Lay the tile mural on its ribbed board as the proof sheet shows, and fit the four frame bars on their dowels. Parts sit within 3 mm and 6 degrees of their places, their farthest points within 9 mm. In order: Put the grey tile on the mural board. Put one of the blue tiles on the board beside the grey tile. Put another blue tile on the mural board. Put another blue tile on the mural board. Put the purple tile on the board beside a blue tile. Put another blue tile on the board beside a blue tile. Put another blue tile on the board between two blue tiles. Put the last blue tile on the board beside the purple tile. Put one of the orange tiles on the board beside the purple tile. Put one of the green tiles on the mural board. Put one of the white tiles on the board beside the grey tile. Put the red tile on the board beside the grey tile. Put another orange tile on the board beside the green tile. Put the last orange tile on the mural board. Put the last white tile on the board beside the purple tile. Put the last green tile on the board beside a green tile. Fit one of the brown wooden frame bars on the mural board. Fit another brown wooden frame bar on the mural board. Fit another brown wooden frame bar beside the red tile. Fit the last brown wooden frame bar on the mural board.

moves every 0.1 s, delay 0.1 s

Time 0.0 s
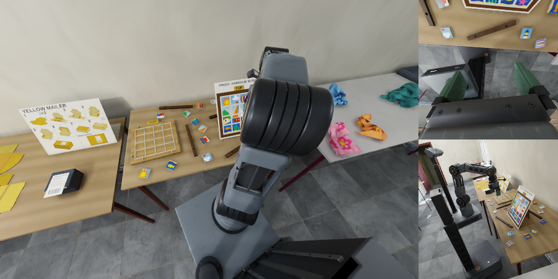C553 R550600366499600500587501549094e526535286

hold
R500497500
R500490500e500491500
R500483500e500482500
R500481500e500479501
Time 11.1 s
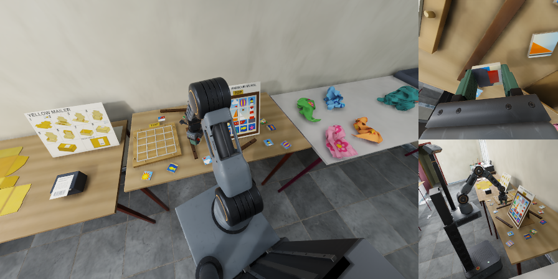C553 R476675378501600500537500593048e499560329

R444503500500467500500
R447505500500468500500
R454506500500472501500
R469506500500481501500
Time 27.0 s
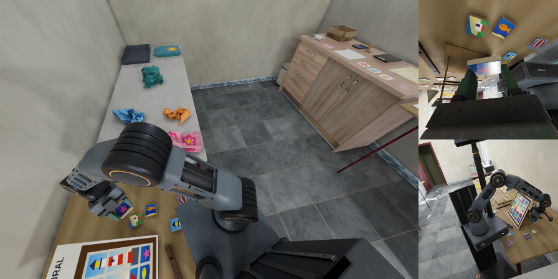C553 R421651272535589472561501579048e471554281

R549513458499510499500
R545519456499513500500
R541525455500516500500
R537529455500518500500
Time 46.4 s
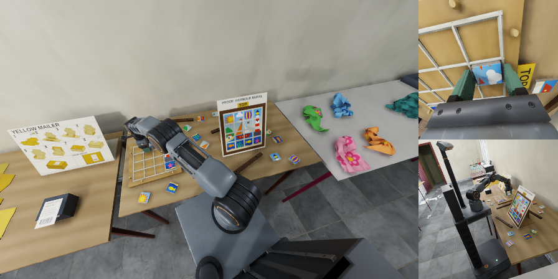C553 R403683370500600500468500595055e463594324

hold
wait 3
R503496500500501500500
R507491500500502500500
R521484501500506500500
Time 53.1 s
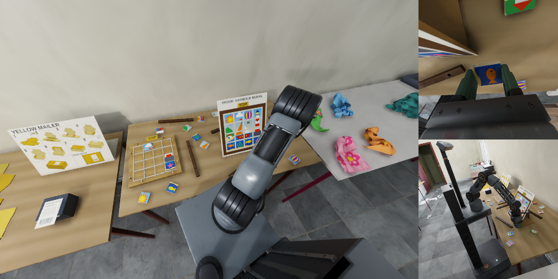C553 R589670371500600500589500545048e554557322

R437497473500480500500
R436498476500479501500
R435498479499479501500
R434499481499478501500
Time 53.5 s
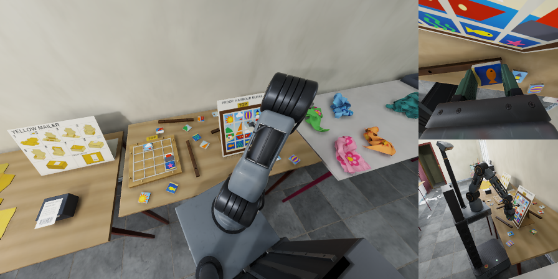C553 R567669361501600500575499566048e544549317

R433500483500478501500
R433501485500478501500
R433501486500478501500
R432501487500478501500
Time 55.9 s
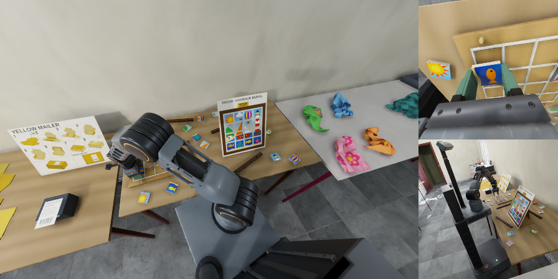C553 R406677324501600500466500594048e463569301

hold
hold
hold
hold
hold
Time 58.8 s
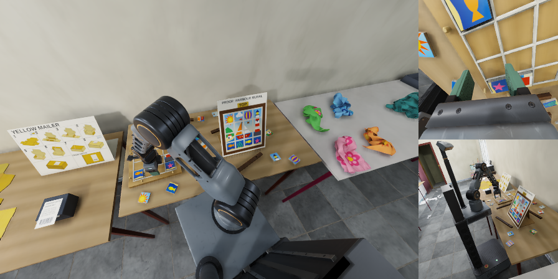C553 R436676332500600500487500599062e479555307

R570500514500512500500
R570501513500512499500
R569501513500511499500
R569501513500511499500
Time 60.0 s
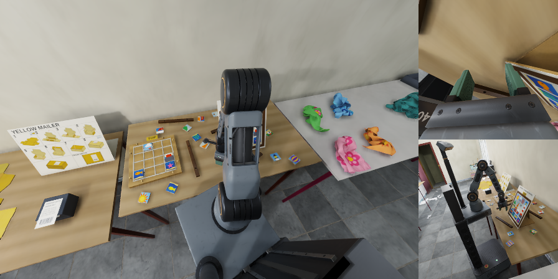C553 R520676348499600500535501594062e522546318

R572500508500511499500
R572500507500512499500
R572500506500512499500
R572500505499511499500
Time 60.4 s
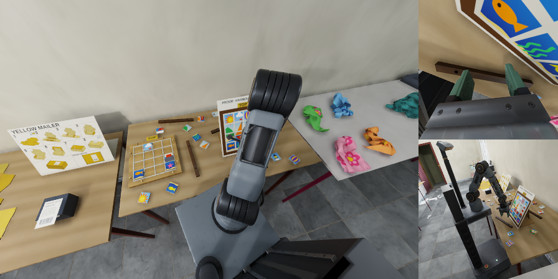C553 R553676351499600500552500585062e542549318

R572500505499511499500
R572500505500511499500
R573500504500512499500
R573500503500512499500
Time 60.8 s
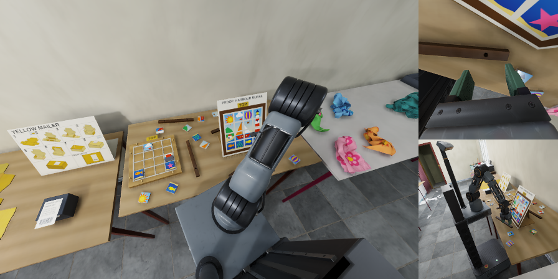C553 R583676353499600500565501576062e557555317

R572502503500511499500
R571504502500511499500
R567507501500511499500
R559508501500509499500
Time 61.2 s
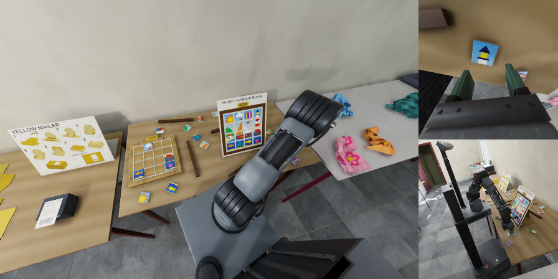C553 R609677355499600500576501565062e568563317

R541508501500506499500
R523506501500504499500
R510503501
hold
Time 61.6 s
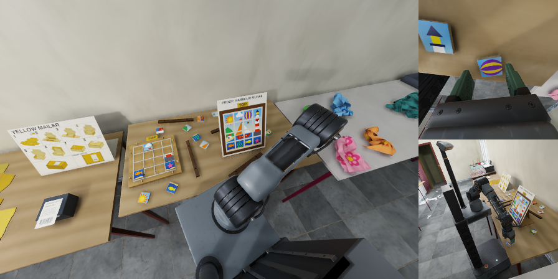C553 R627680355500600500582500557062e577573317

hold
hold
hold
R501508499
R501515498
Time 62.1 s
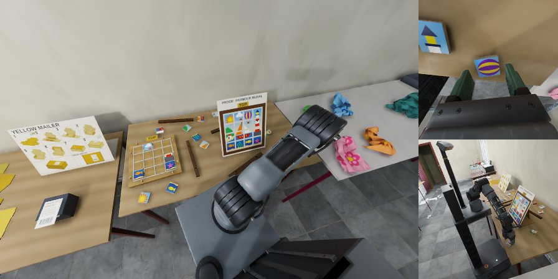C553 R628681355500600500582500557062e577573317

R501516499
R501513500500500500481
R500508500
R500504500
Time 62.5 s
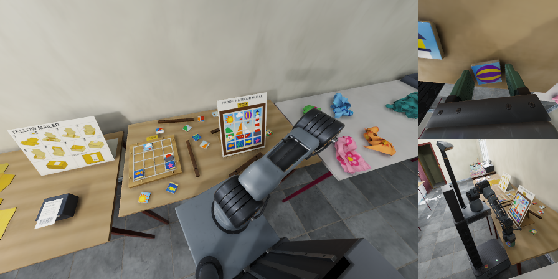C553 R628687355500600500582500557062e579578318

hold
hold
hold
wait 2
R498493500500501500500
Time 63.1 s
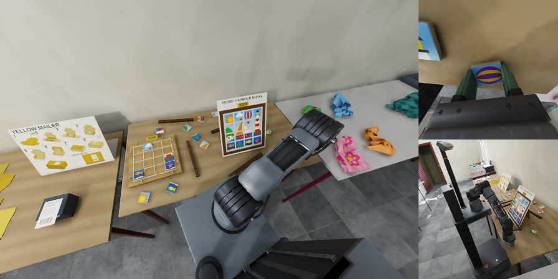C553 R628688355500600500582500557048e579578318

R493486499500502500500
R479478497500505500500
R463475494500509500500
R447477493500512500500
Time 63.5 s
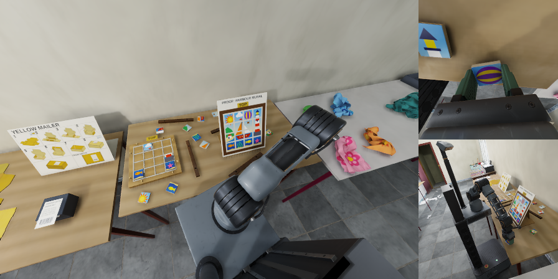C553 R622681354500600500585500552048e573568316

R437483492500515501500
R432491493500516501500
R431497493500517501500
R430500495500517500500
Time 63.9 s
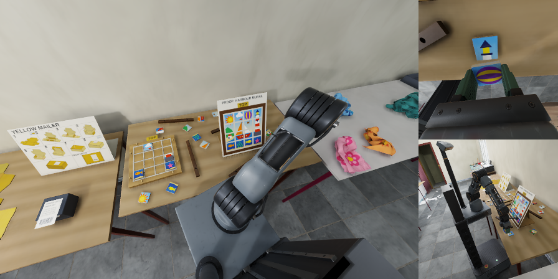C553 R596675350500600500595500533048e559555315

R430500496500517500500
R430501498500517501500
R430501499500517501500
R430500501500517501500
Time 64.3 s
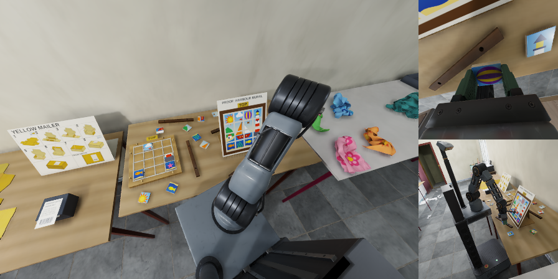C553 R570675348501600500599499511048e548549315

R430500502500517501500
R430500503500517501500
R430501504501518501500
R430500506501518501500
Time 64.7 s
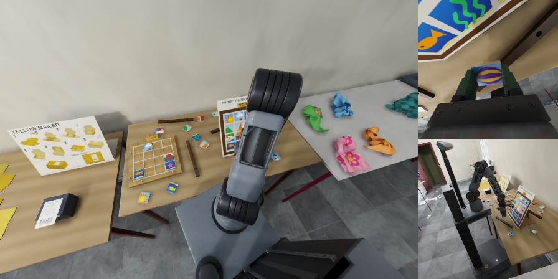C553 R541675348501600499599499486048e533546317

R430500507500517501500
R430500509500517501500
R430500511500517501500
R430500512500517501500
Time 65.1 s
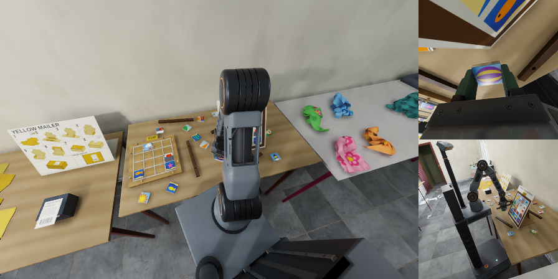C553 R512675350501600500592499462048e517546318

R430500513500518501500
R430500514500518501500
R431500515500517501500
R431500517500517501500
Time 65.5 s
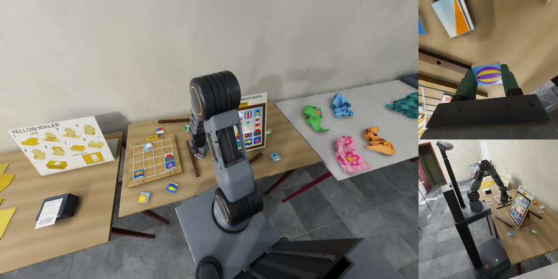C553 R479675355501600500578499437048e498552319

R431499519500517501500
R432499520500517501500
R432500521501517501500
R432502522501517500500
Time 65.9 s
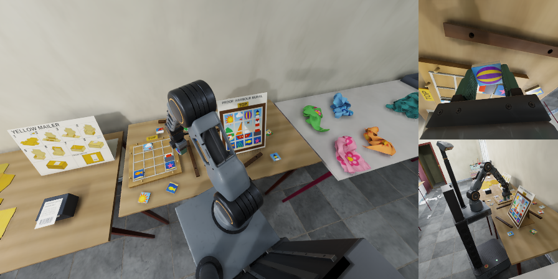C553 R455675361500600499562499422048e488558320

R433503522500517500500
R439505522500516501500
R447506520501514501500
R463506515501509501500
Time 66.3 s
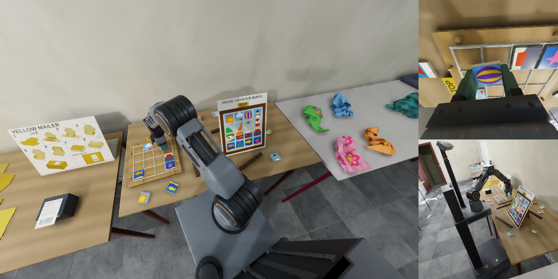C553 R427676370501600499542499409048e475573324

R479505509500505501500
R491502504
R497501501500501500500
hold
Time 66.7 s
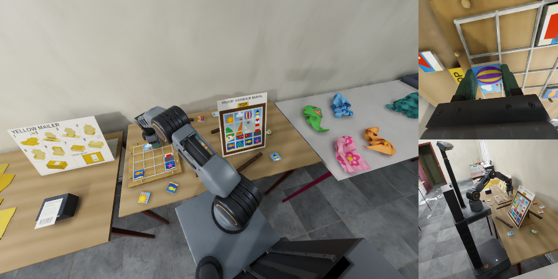C553 R416678374500600500533500406048e470582326

hold
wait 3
R501504502500501500500
R502509504500502500500
R501511503
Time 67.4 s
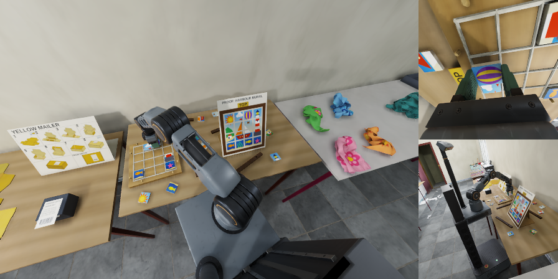C553 R416679374500600500532500405048e469583326

R500509501
R500506500
R500503500500500500510
R500500500500500500506
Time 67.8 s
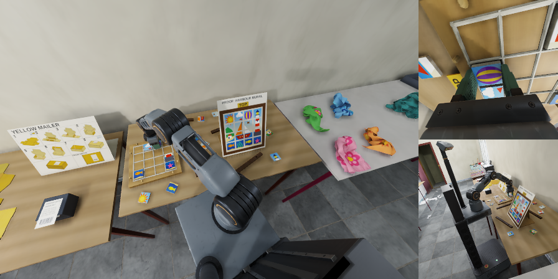C553 R417683375500600500531499405048e469586327

R500500500
hold
hold
hold
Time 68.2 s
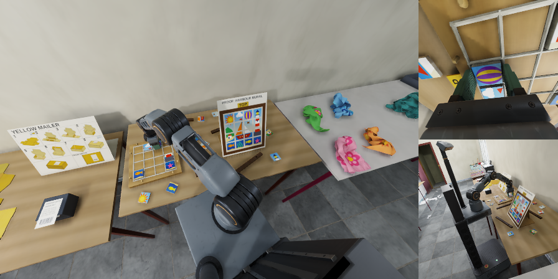C553 R417683375500600499531499405054e469586327

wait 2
R500496500
R502492501
R509488503500499500500
R519487506500497500507
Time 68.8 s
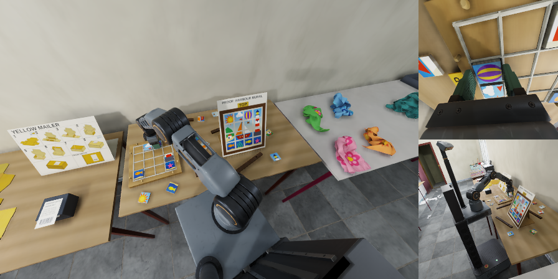C553 R417681375500600500531500405054e469585327

R538488511500494500500
R554491516500491500500
R565495520500490500500
R568499521500490500500
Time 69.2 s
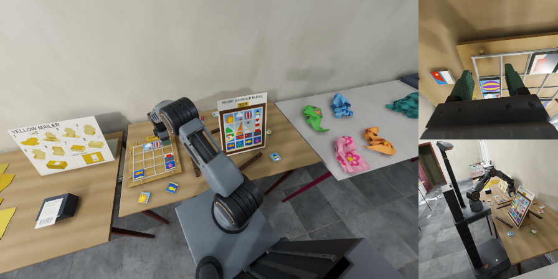C553 R435676381500600500541500409061e477576329

R569502521500490500500
R568504521500489499500
R563507519500490499500
R555509517500491499500
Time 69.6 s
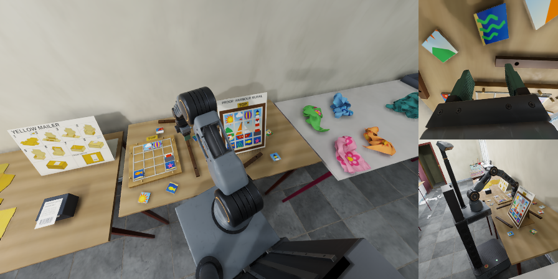C553 R463677390500600500554500416061e491570334

R538508512500494500500
R521506506500497500500
R508504502
hold
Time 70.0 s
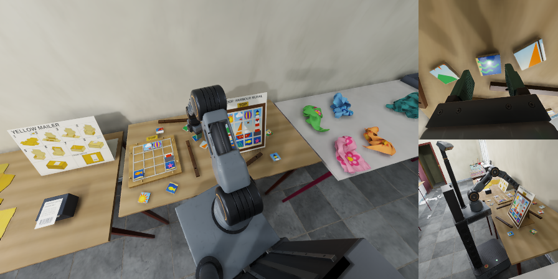C553 R478680394499600500560501420061e499570338

hold
hold
hold
R500507499
R500515499500501500500
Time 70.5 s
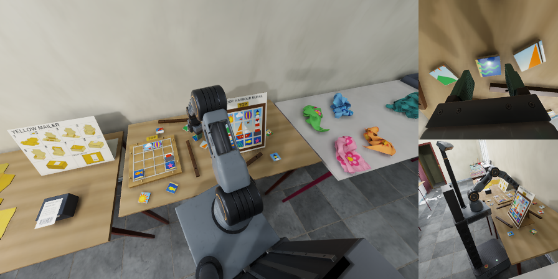C553 R478681395500600500560500420061e500570338

R499517499
R499514500500500500482
R500508500500500500500
R501504500
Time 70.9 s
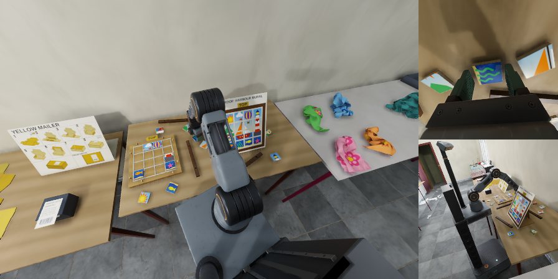C553 R477687394500600500560500420061e499574340

hold
R500500500
hold
hold
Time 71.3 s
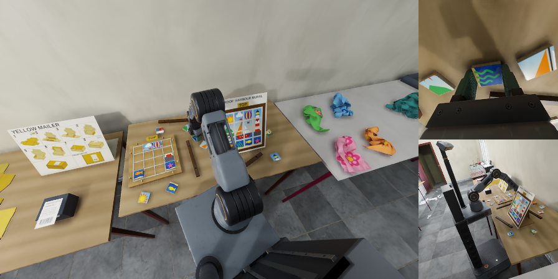C553 R478688394500600500559500420049e499575341

hold
hold
R499493499500499500500
R497486497500496500500
R491478490500488500500
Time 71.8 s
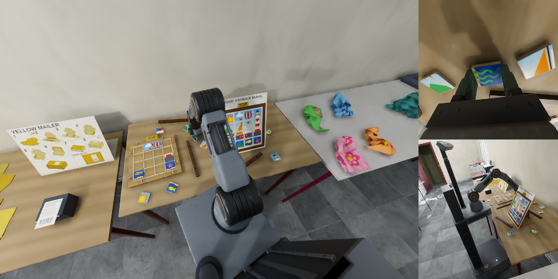C553 R477685394500600500562500421048e499573339

R484474483500479500500
R477476476500470499500
R472482471499464499500
R470490469499461500500
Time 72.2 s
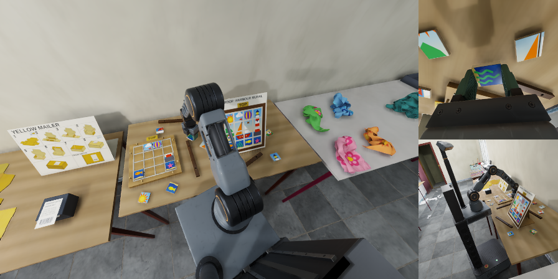C553 R470676386500600501584500446048e497566334

R470496469499460500500
R470500469500461500500
R470500469500461500500
R470500469499461500500
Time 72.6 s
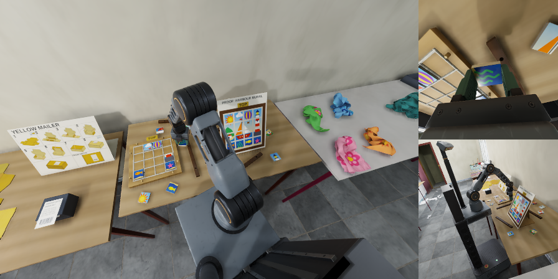C553 R456675371500600500600500508048e489561324

R470500469499460500500
R470500469500460500500
R470500469500461500500
R470500469499461500500
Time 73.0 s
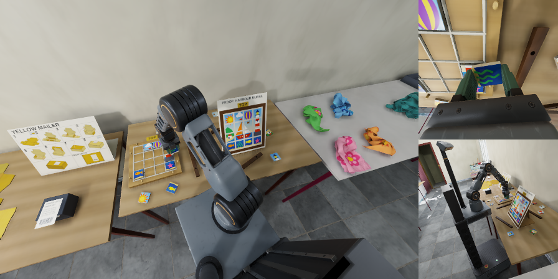C553 R445675359500600500582499557048e484560320

R471500469499461500500
R471499469500461501500
R470499469500460501500
R470501469500460500500
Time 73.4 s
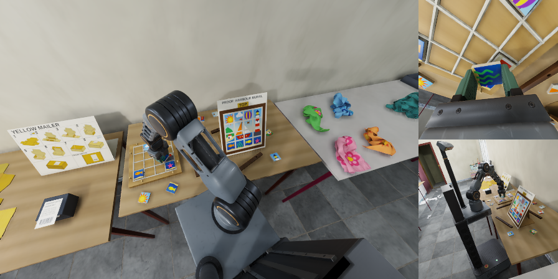C553 R432674345500600500538500593048e478560313

R470503469500461500500
R472505471500464500500
R476506475499468500500
R484505483499478500500
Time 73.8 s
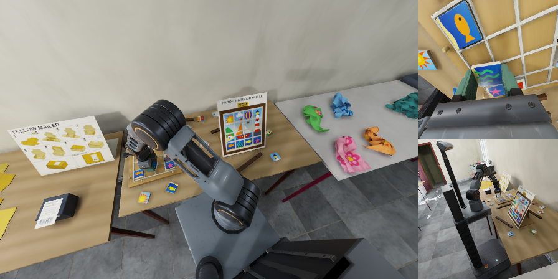C553 R420676332500600500483500599048e471562306

R491504491500488500500
R497502497
R499501499500499500500
R500499500
